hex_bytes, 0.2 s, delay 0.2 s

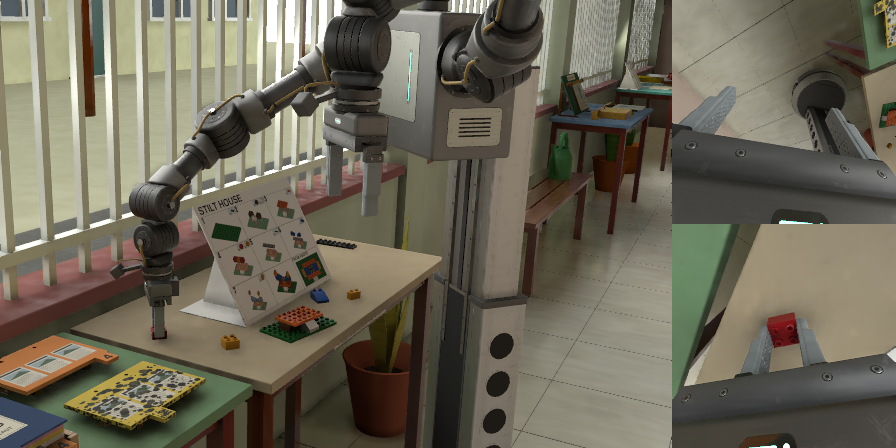R -364 705 1687, 0 100 0, -32 0 95, 30. L 31 259 1114, 0 100 0, -39 0 92, 110. Base. Camera 725, 1 26 97, 100 -4 0

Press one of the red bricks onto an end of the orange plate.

7D17E76CC7FF7FB7E3FF1800800800800800800000800800800
